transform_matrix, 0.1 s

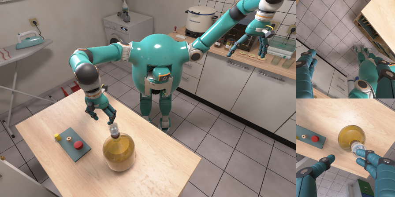R 569 -274 1143, 0 2 -100, 23 97 2, 47, tips 0 -33 145, 12 31 146, -12 32 146. L 348 369 1325, 0 0 -100, 0 -100 0, 126, tips 0 75 145, 12 -74 147, -12 -74 147. Base. Camera 985 -88 1668, -72 1 -70, 2 100 0
right matrix: -0.972 0.233 -0.004 0.569 0.233 0.972 0.017 -0.274 0.008 0.016 -1.000 1.143; gripper: 0.047; thumb: 0.000 -0.033 0.145; index: 0.012 0.031 0.146; middle: -0.012 0.032 0.146
left matrix: 1.000 -0.001 0.001 0.348 -0.001 -1.000 -0.001 0.369 0.001 0.001 -1.000 1.325; gripper: 0.126; thumb: 0.000 0.075 0.145; index: 0.012 -0.074 0.147; middle: -0.012 -0.074 0.147
base: 0.000 0.000 0.000

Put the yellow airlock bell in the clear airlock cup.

right matrix: -0.973 0.232 -0.006 0.554 0.232 0.973 0.016 -0.324 0.010 0.014 -1.000 1.146; gripper: 0.055; thumb: 0.000 -0.037 0.146; index: 0.012 0.036 0.146; middle: -0.012 0.035 0.147
left matrix: 1.000 -0.001 0.002 0.348 -0.001 -1.000 -0.001 0.369 0.002 0.001 -1.000 1.326
